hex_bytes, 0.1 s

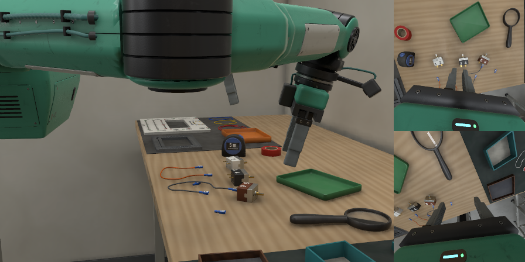R 162 181 707, -25 97 8, -17 4 -98, 72. L 89 126 1015, 25 97 -7, -16 -3 -99, 15. Camera 1150, 0 20 98, 100 1 0

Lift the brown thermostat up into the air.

7D770987E8227868765877918C881F7E0878875DD8
